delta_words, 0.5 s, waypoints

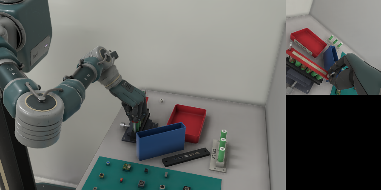R -25 646 884, 2 100 0, 97 -2 -25, 1, tips 13 37 124, 24 56 127, 6 52 123, -10 41 62, -21 40 57. Base. Camera 1568, 0 54 84, 100 0 0

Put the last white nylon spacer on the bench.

R left 1 up 52 away 1 tipaway 0 close 1t503508498i498491497m500500500r500500496l500501496 B500500500
